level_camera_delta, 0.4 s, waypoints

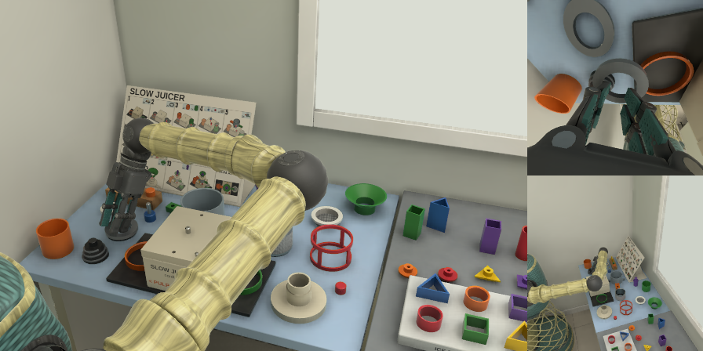R -382 831 1123, -33 88 -34, 72 1 -70, 32. Base. Camera 926, -1 53 85, 100 1 0

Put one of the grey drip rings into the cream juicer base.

R547514462500464500501 B500500500
